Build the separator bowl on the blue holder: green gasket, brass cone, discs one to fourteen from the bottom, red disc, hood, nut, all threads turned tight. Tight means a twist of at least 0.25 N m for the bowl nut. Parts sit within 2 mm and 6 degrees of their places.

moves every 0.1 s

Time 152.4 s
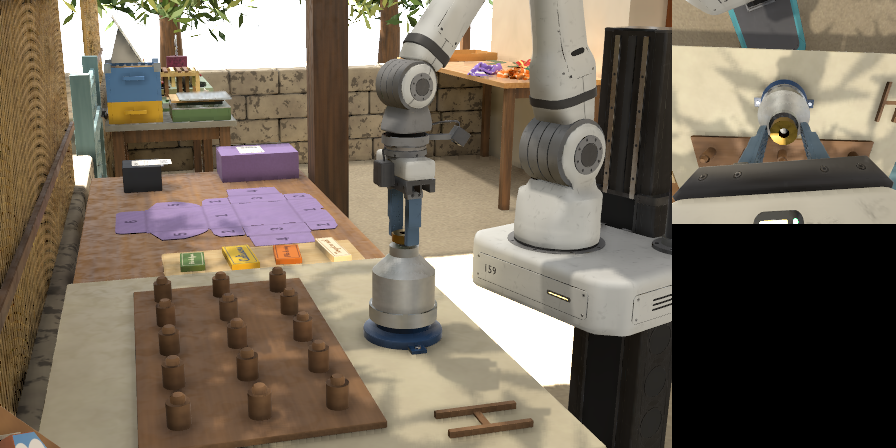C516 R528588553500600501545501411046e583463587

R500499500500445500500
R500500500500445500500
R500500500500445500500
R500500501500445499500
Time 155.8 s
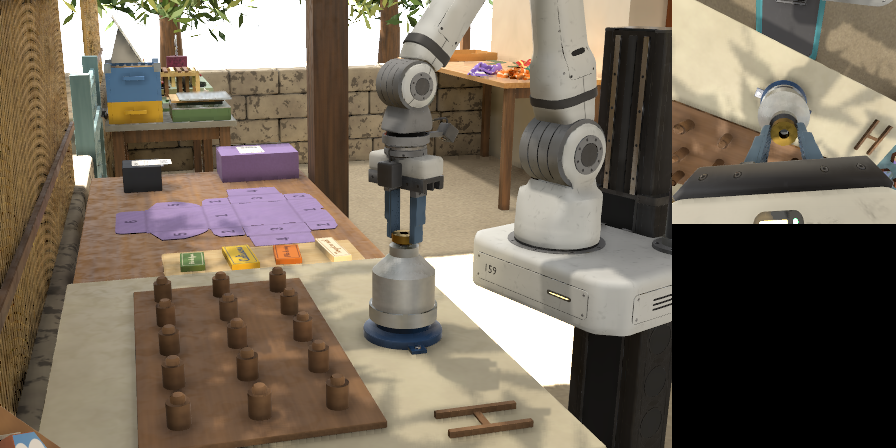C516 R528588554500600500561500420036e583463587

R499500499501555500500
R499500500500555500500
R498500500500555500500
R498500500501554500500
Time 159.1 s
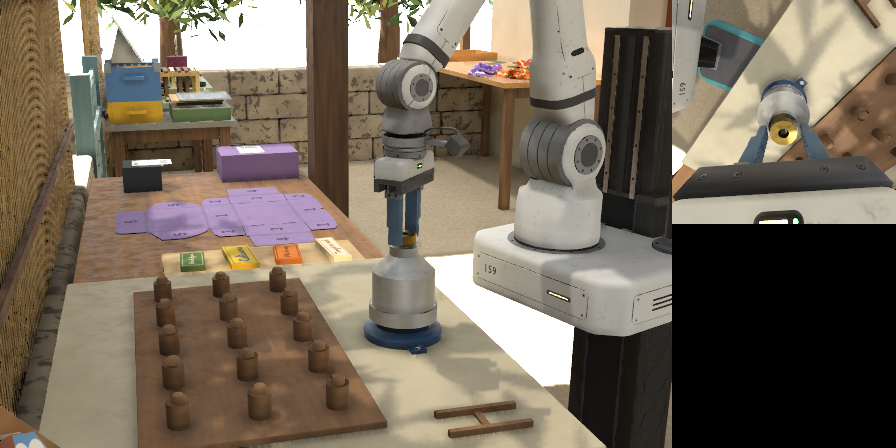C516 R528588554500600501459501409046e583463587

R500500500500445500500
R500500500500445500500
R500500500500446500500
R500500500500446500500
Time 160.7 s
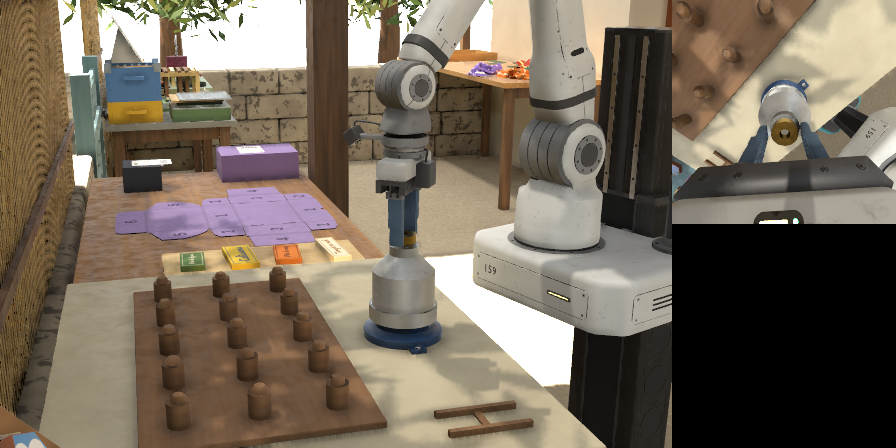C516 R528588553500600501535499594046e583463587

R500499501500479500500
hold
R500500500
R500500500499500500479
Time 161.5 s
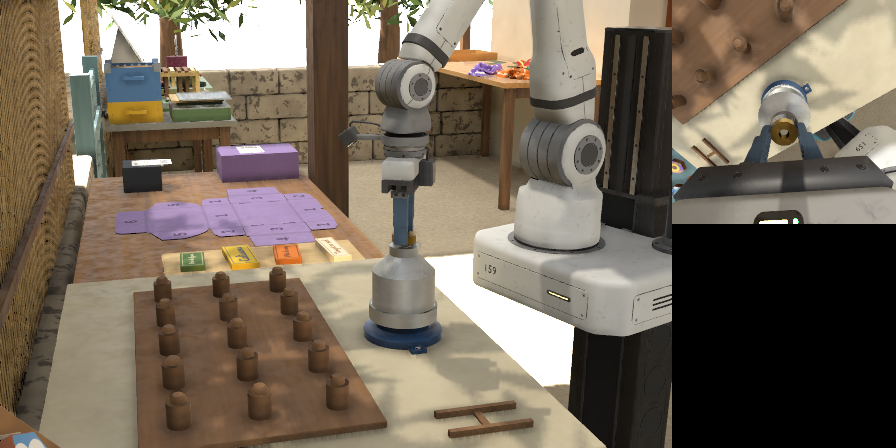C516 R528588554500600500525500597036e583463587

hold
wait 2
R500500500501523500500
R500500500501545500500
R500500500501554500500
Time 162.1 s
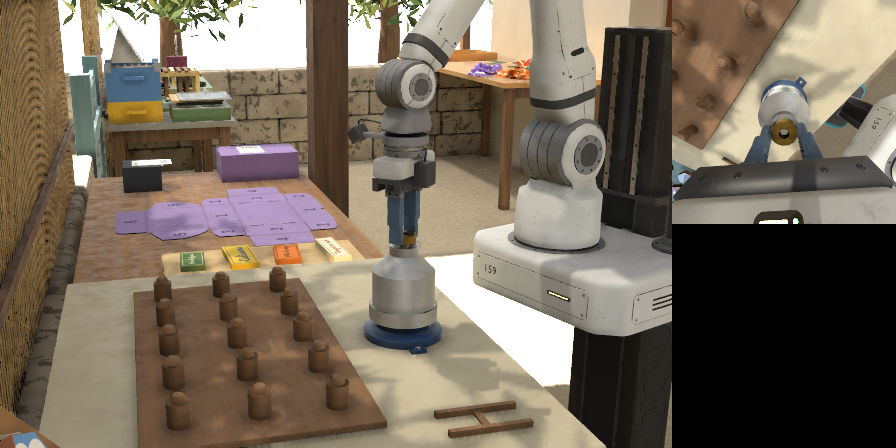C516 R528588554500600500562500578036e583463587

R500500499501555500500
R500500499501556500500
R500500499500555500500
R500500499500555500500
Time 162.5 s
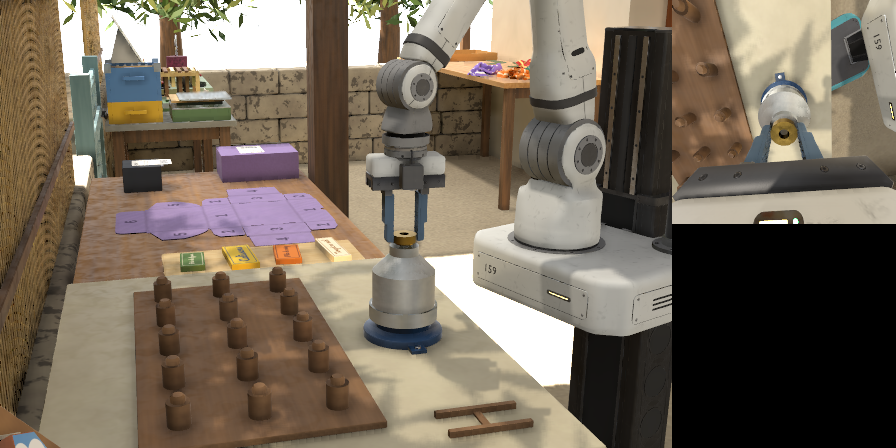C516 R528588554500600501600500509036e583463587

R500500499500555500500
R499500499500555500500
R499500499500555500500
R499500499500556500500
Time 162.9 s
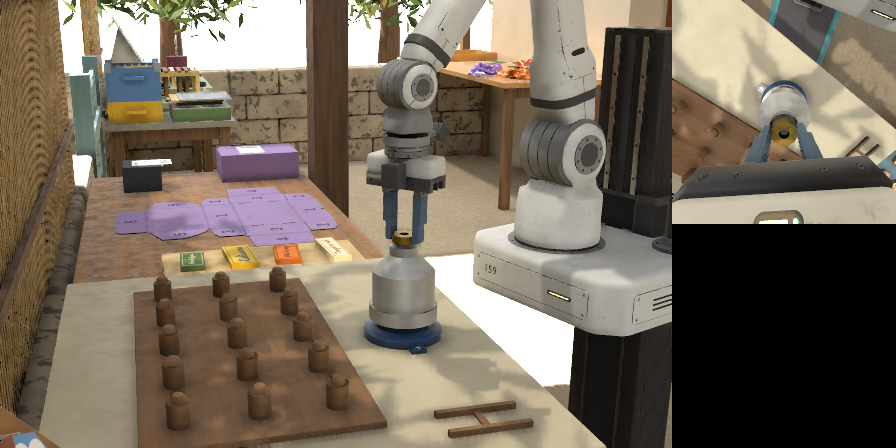C516 R528588554500600501575501434036e583463587

R499500499500556500500
R499500499500555500500
R498500499500555500500
R498500500500555500500
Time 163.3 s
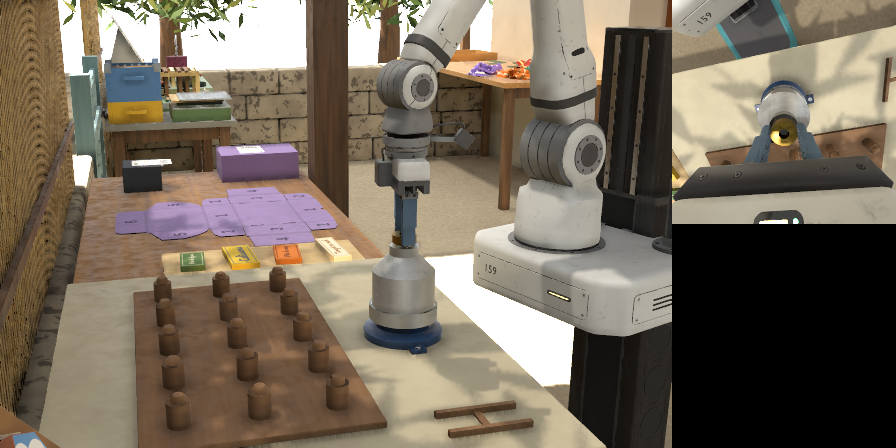C516 R528588554500600501504501400036e583463587

R498500500500555500500
R498500500500555500500
R498500500500556500500
R498500500500556500500
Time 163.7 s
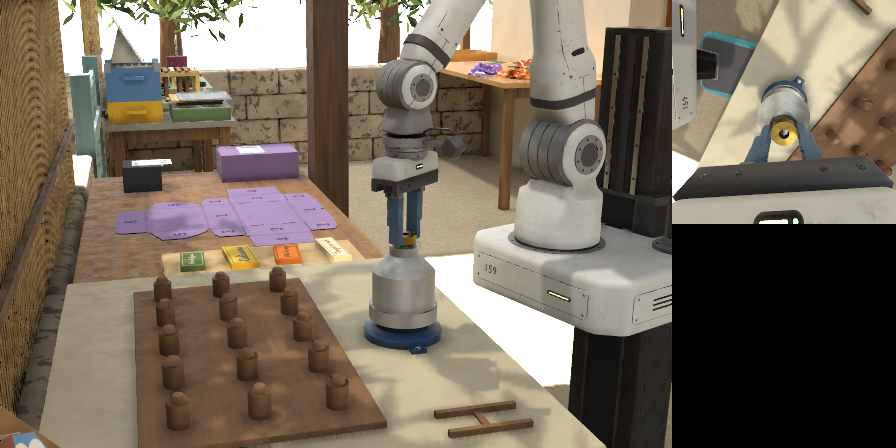C516 R528588553500600501431501428036e583463587

R499500501500555500500
R499500501500555500500
R499500501500555500500
R499500501500555500500
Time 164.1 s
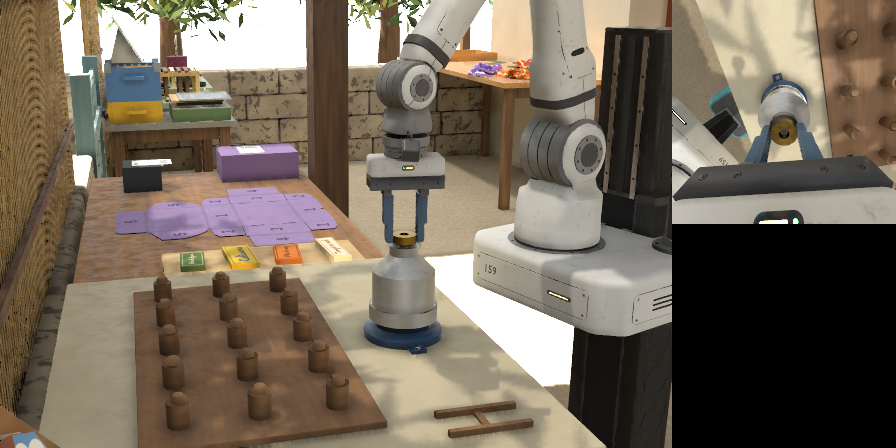C516 R528588553500600500400500500036e583463587

R499500501501555500500
R499500501501555500500
R500500501500552500500
R500500501500533500500
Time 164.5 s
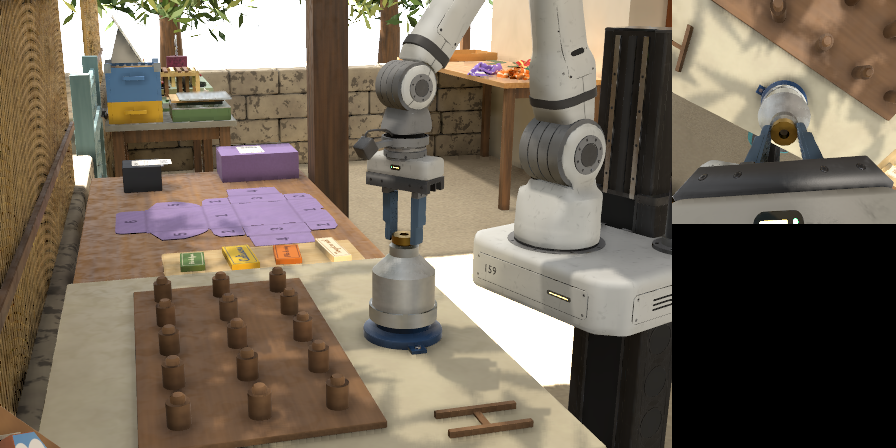C516 R528588553500600501427500569036e583463587

R500500501500512500500
R500500501500502500500
hold
R500500501500500500510
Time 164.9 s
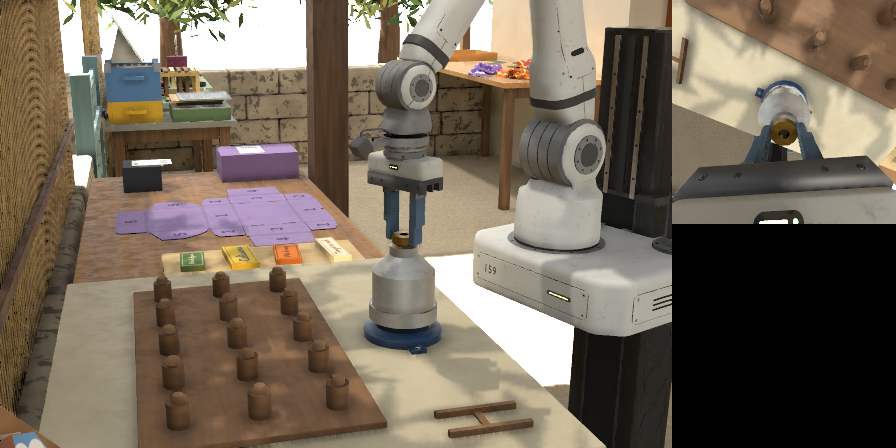C516 R528588553500600501431500572036e583463587

hold
hold
hold
R500500499500496500500
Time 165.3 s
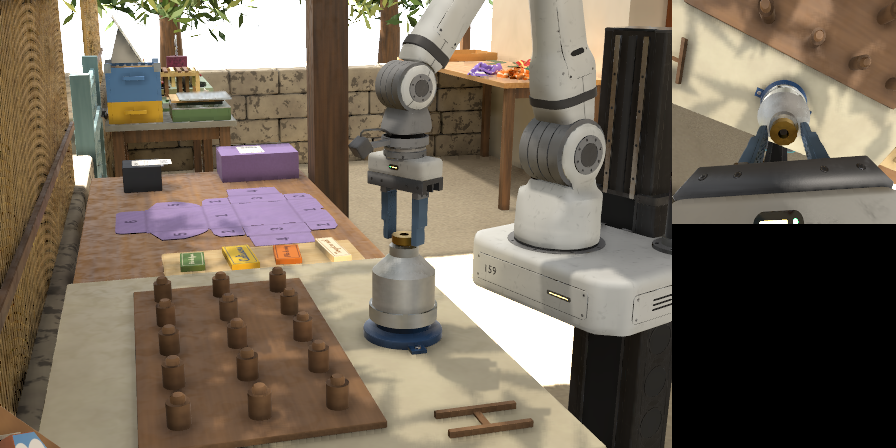C516 R528589554500600501430500572046e583463587

R500500500500477500500
R500500500500457500500
R500500500500447500500
R500500500500446500500
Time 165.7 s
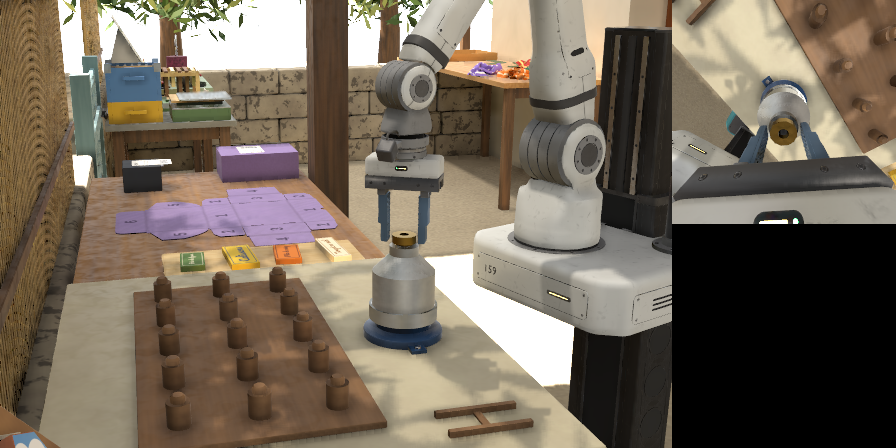C516 R528589554500600501402500518046e583463587

R500500500500445500500
R500500500500445500500
R500500500500445500500
R500500500500445500500
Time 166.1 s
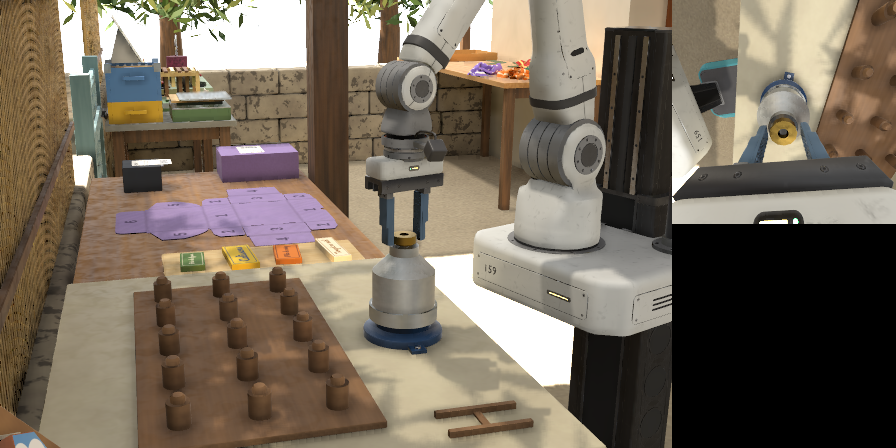C516 R528589554500600501419500442046e583463587

R500499500500445500500
R500499500500445500500
R500500500500445499500
R500500500500446499500
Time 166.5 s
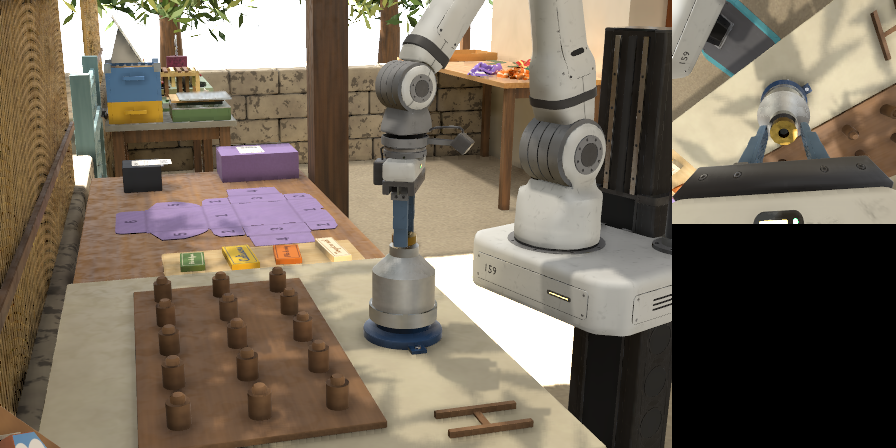C516 R528589554500600501486501401046e583463587

R500500500500446500500
R500499500500445500500
R500500500500445500500
R500500500500445500500
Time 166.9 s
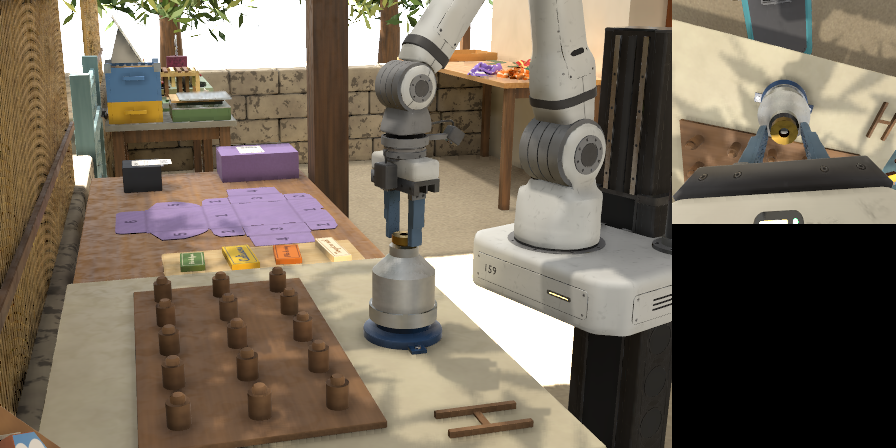C516 R528589553500600501561501421046e583463587

R500500500500445500500
R500500500500445500500
R500500500500445500500
R500500500500445500500
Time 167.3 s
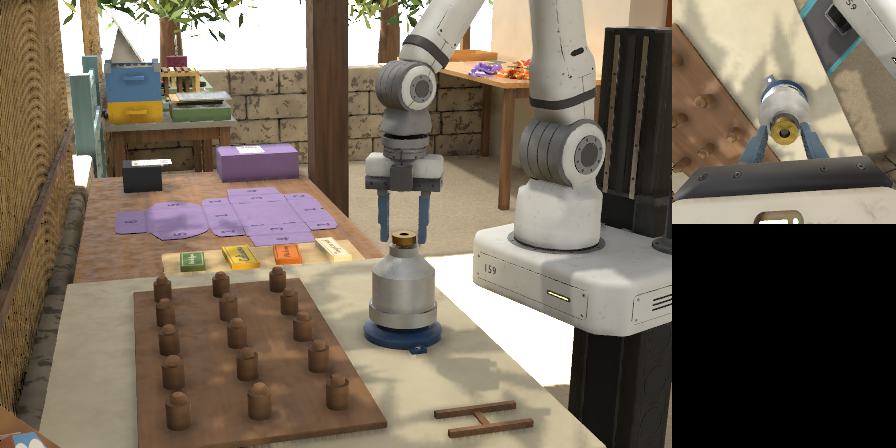C516 R528589553500600501599500490046e583463587

R500499500500445500500
R500500500500445500500
R500500500500445500500
R500500500500446500500
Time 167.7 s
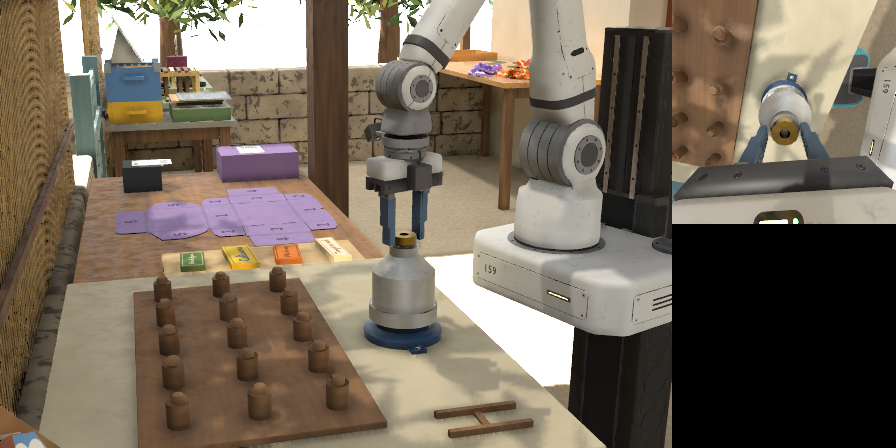C516 R528589553500600501576499565046e583463587

R500500500500446500500
R500500500500449500500
R500500500500467500500
hold
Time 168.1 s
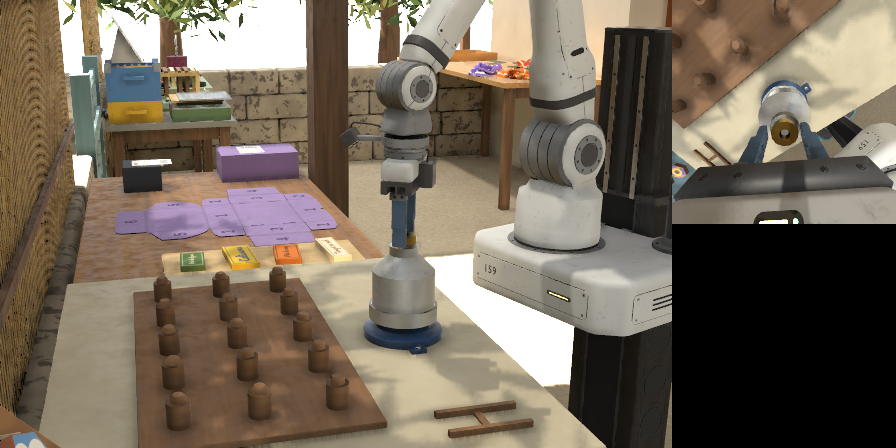C516 R528589553500600501528499596046e583463587

R500499500500498500500
R500499501500500500479
hold
R500500500
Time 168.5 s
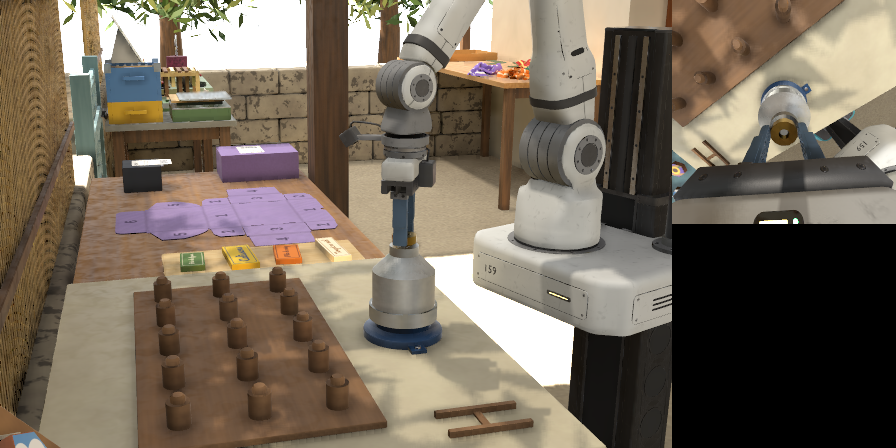C516 R528588554500600501527499596037e583463587

hold
hold
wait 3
R500500500500522500500
R500501500500544500500
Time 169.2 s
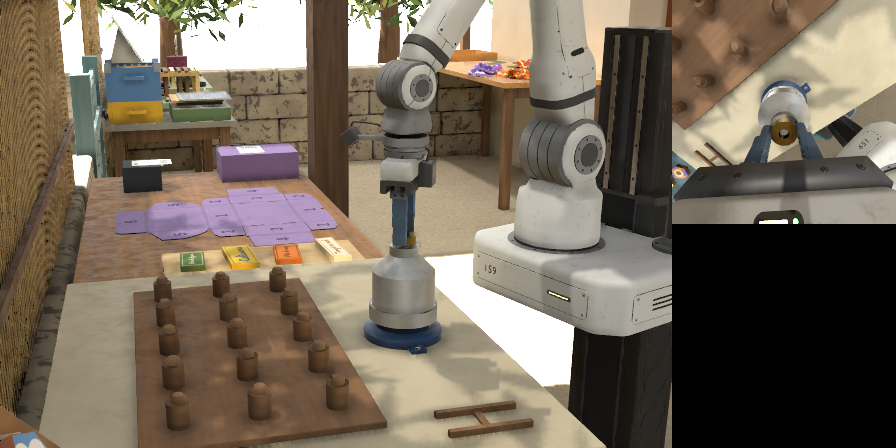C516 R528588554500600501538499592036e583463587

R500501499500554500500
R500501499500555500500
R500501499500555500500
R500501499500555500500
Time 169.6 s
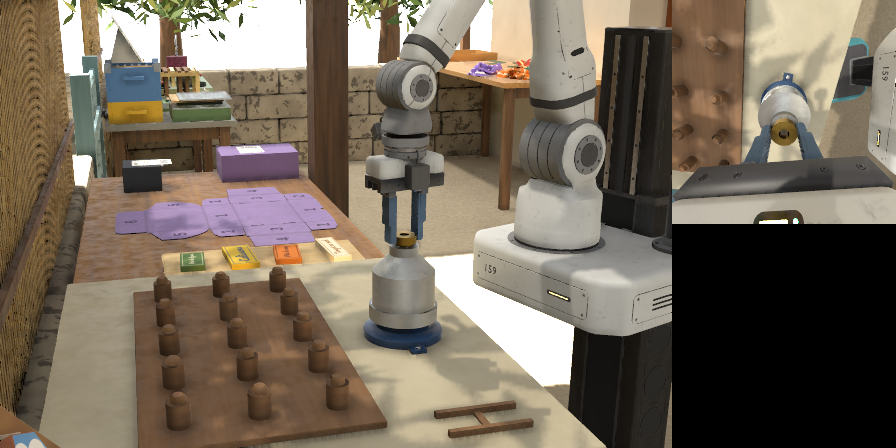C516 R528588554500600501593500537036e583463587

R500501499500555500500
R499501499500555500500
R499501499500555500500
R499501499500555500500
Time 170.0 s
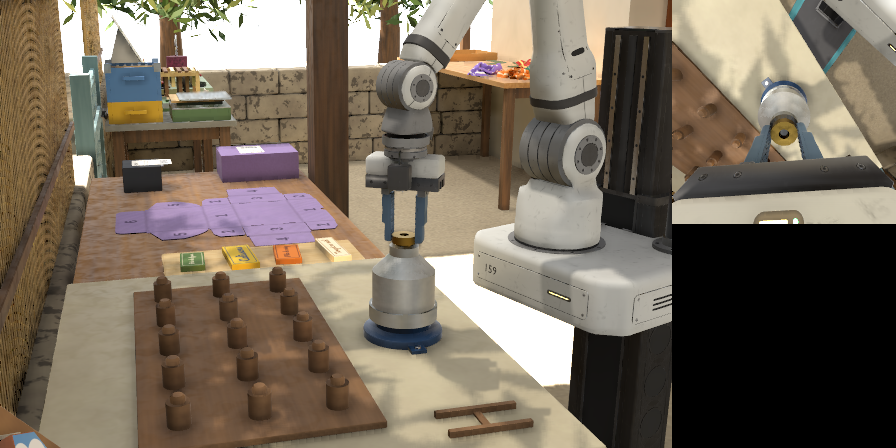C516 R528589554500600501591500459036e583463587

R499501499500554500500
R499501499500554500500
R498501499500555500500
R498501499500555500500
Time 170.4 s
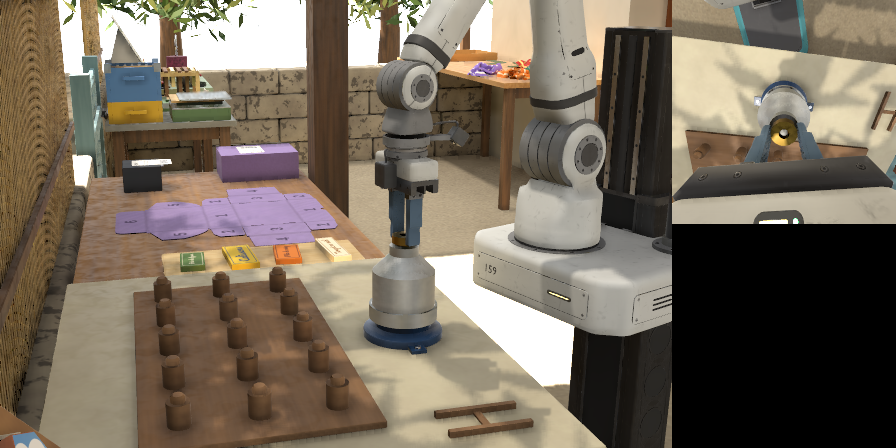C516 R528589554500600501534501406036e583463587

R498501499500555500500
R498501500500555500500
R498501500500555500500
R498501500500555500500
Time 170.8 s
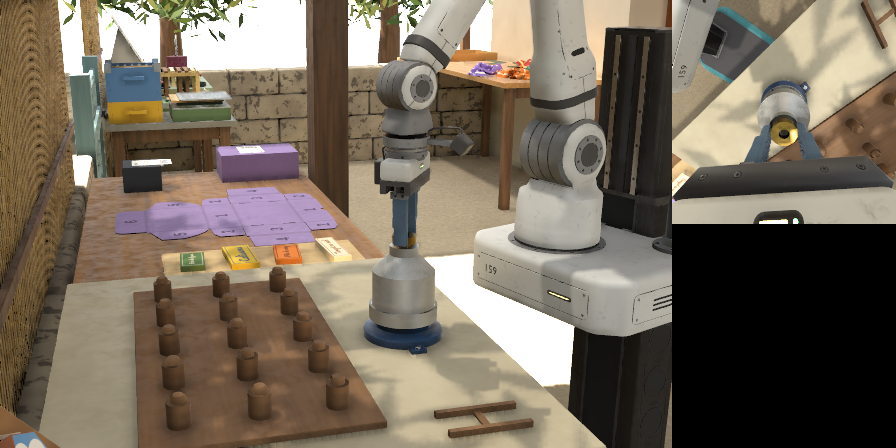C516 R528589553500600500456501410036e583463587

R498501500501555500500
R498501501501554500500
R498501501501554500500
R499501501501555500500
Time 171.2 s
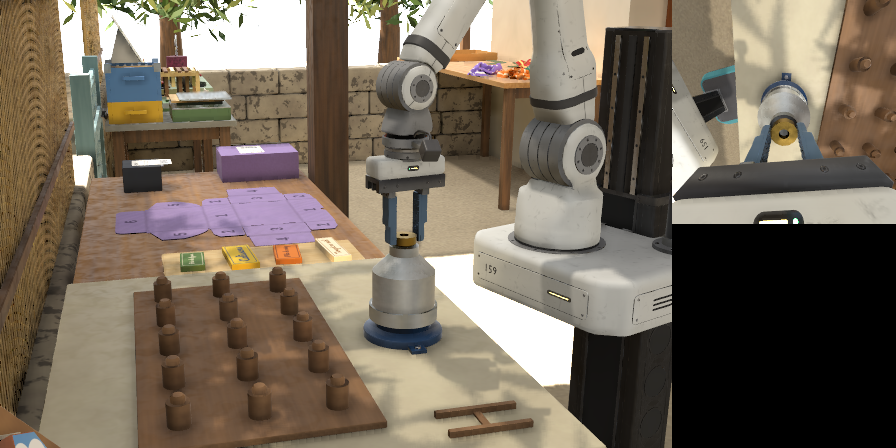C516 R528589553500600500405500469036e583463587

R499501501501555500500
R499500501501555500500
R499500501501555500500
R500500501500551500500
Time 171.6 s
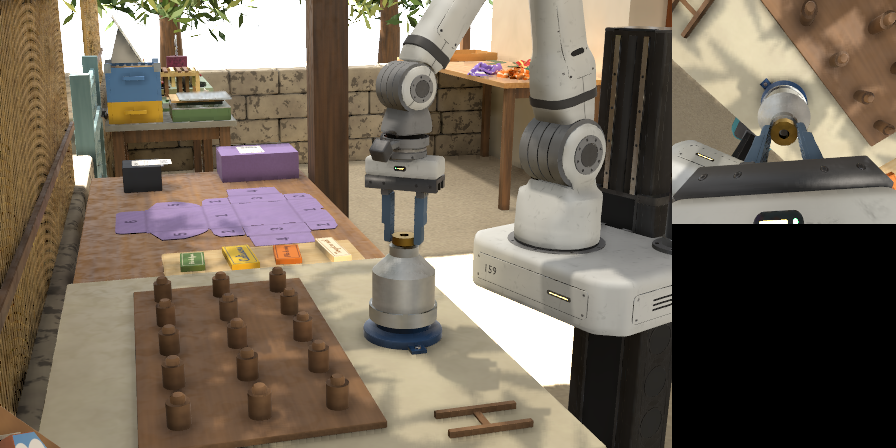C516 R528589553500600501412500547036e583463587

R500500501500532500500
R500500501500512500500
hold
hold
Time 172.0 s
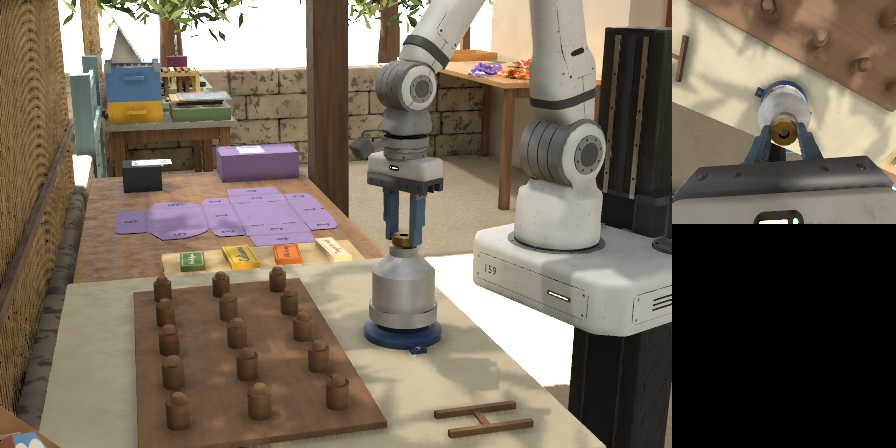C516 R528589553500600501429500570036e583463587

R500500501500500500510
hold
hold
R500500500
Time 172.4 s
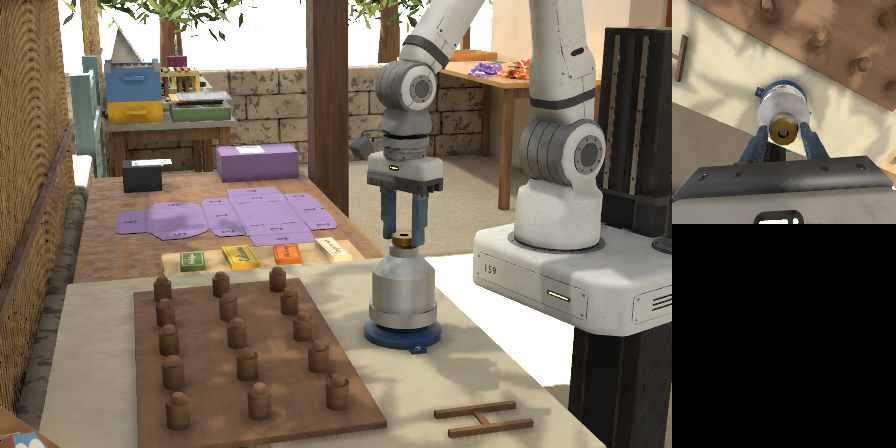C516 R528589554500600501429500570046e583463587

R500500500500496500500
R500500500500478500500
R500500500500459500500
R500500500500449500500
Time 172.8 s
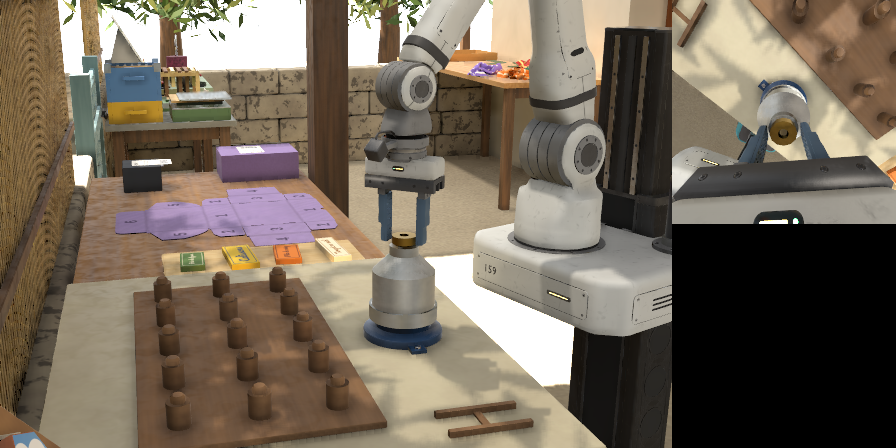C516 R528589554500600501407500537046e583463587

R500500500500447500500
R500500500500446500500
R500500500500446500500
R500500500500446500500
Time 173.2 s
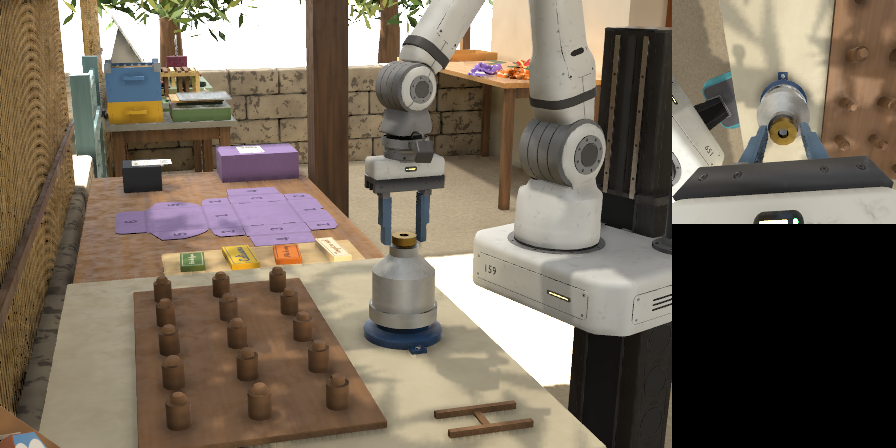C516 R528589554500600501408500460046e583463587

R500500500500447500500
R500499500500447500500
R500499500500446500500
R500500500500446500500
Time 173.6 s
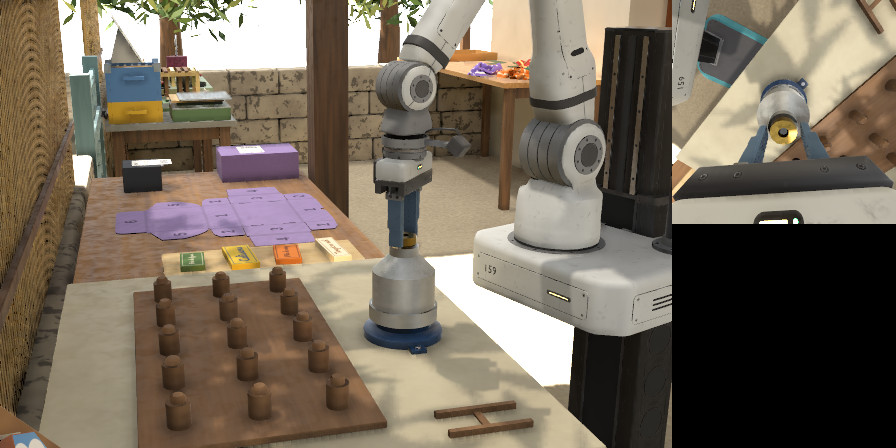C516 R528589554500600501464500407046e583463587

R500500500500447500500
R500500500500447500500
R500500500500447500500
R500500500500446500500
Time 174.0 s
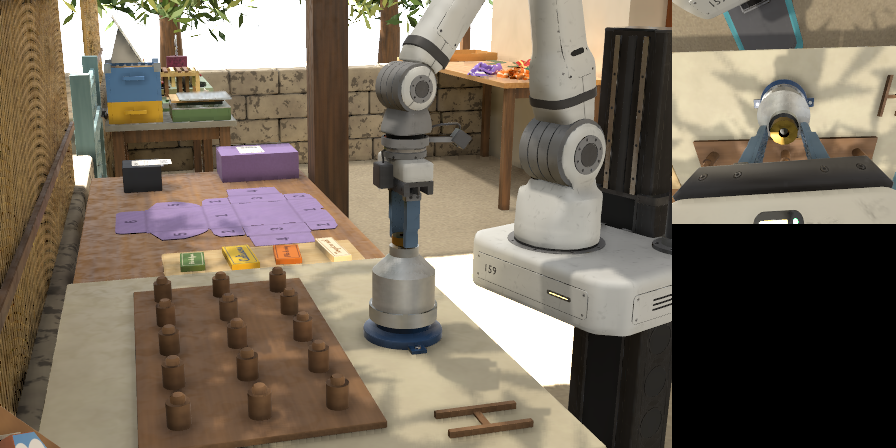C516 R528589553500600500540500408046e583463587

R500500500500446500500
R500500500500447500500
R500500500500447500500
R500500500500446500500
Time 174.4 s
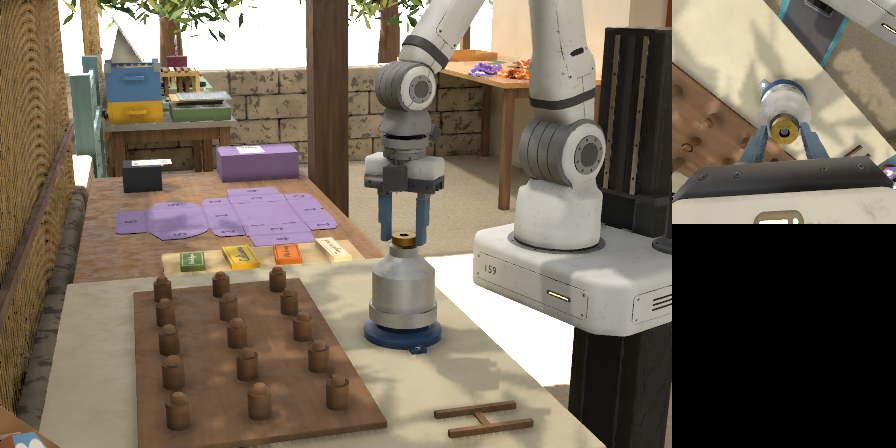C516 R528589553500600500593500463046e583463587

R500499500500446500500
R500499500500447500500
R500500500500447500500
R500500500500446500500
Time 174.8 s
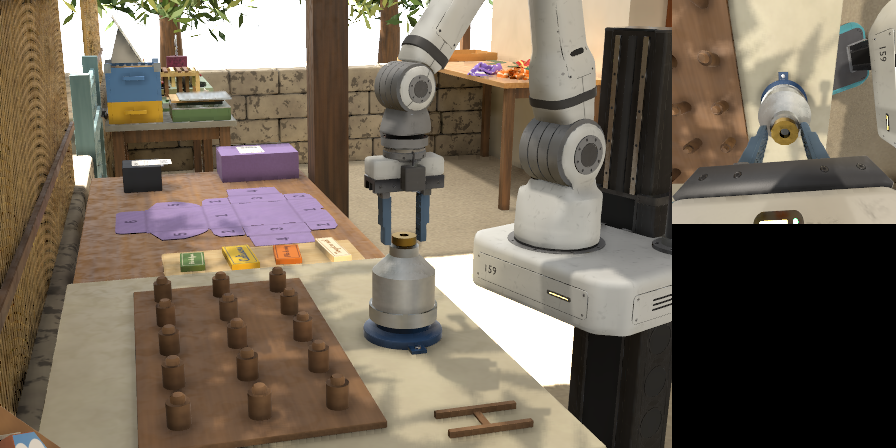C516 R528589553501600501592499540046e583463587

R500500500500450500500
R500500500500468500500
hold
hold
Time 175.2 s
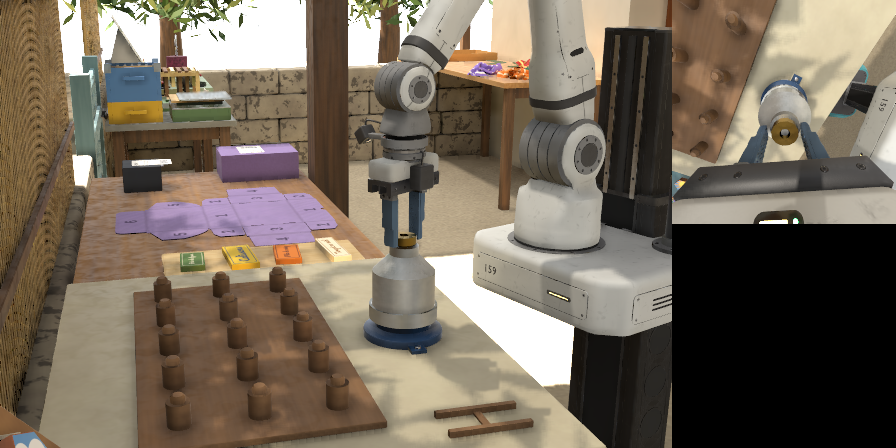C516 R528589553501600501570499571046e582463587

R500499500500500501479
hold
hold
hold
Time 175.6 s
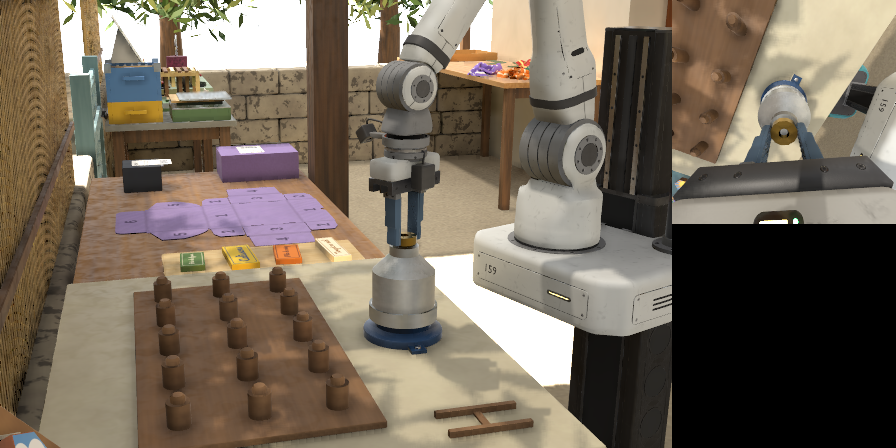C516 R528589554500600501570499571036e583463587

hold
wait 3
R499500500500523500500
R499500500500546500500
R499500499500556500500
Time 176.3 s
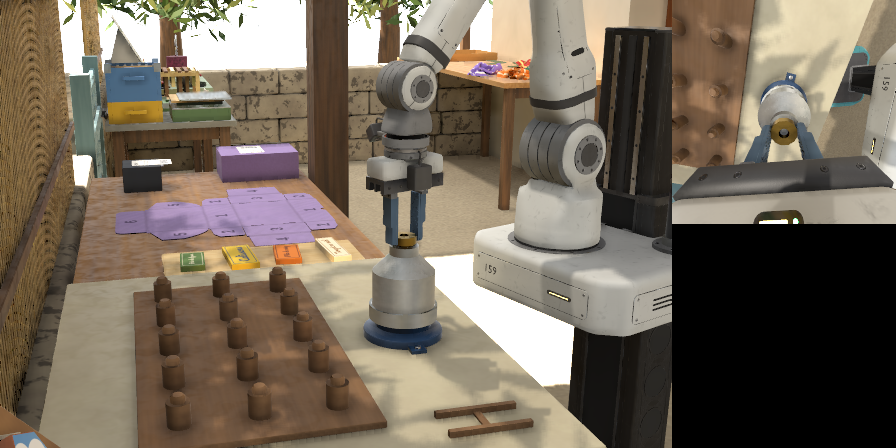C516 R528589554500600501589499546036e583463587

R499500499500557500500
R499500499500557500500
R499500499500557500500
R499500499500557500500
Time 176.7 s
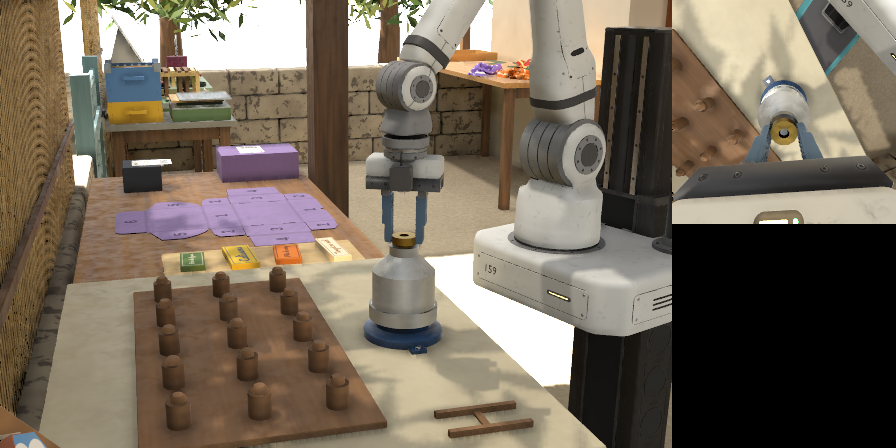C516 R528589554500600501594500466036e583463587

R499500499500558500500
R499500499500558500500
R499500500500557500500
R499500500500557500500
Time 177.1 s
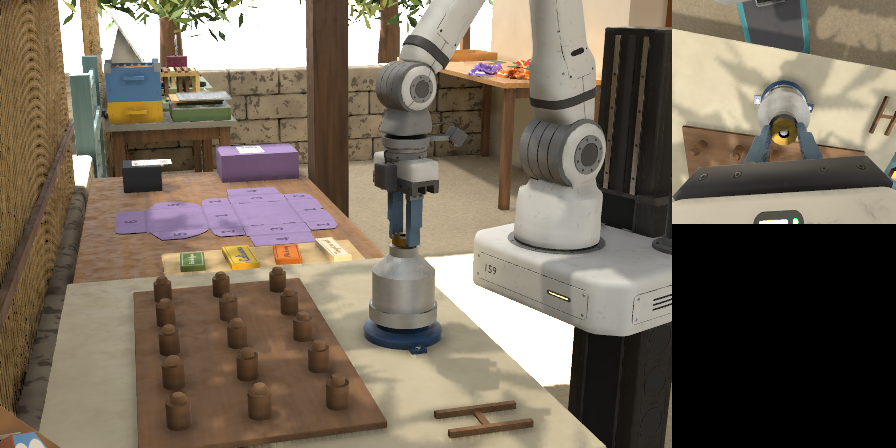C516 R528589554500600501539500408036e583463587

R499500500500557500500
R499500500500557500500
R499500500500557500500
R499500500501557500500
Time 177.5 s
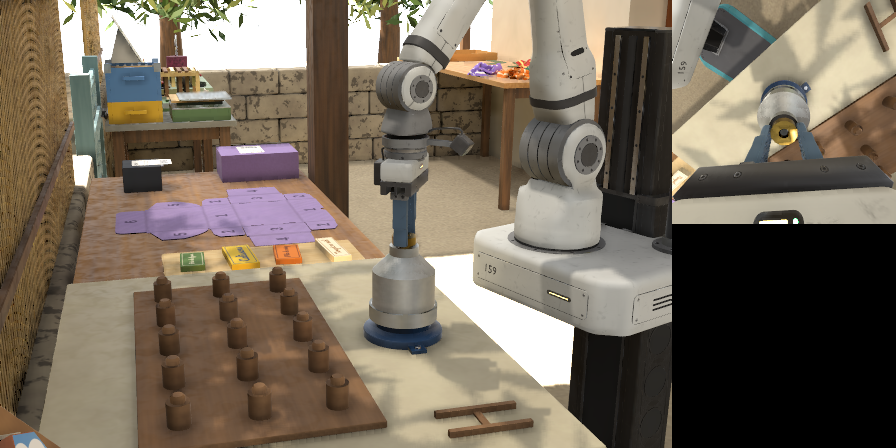C516 R528589554500600500459500409036e583463587

R499500500501557500500
R499500500501557500500
R499500500501557500500
R499500500500557500500
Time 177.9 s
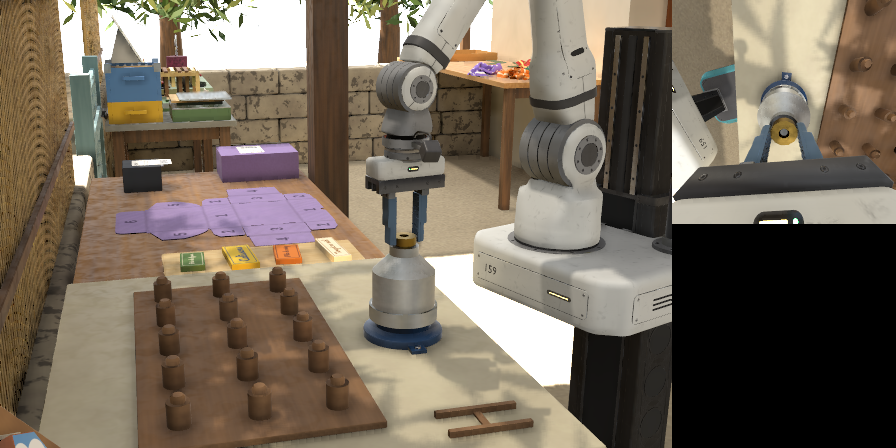C516 R528589553500600501405500468036e583463587

R499500500500554500500
R499500500500535500500
R499500500500515500500
hold
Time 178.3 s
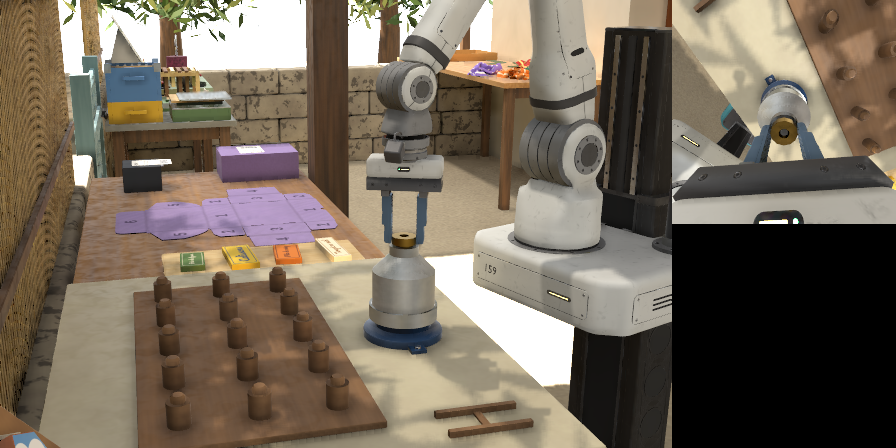C516 R528589553500600501401500517037e583463587

hold
R499500500500502500523
hold
hold
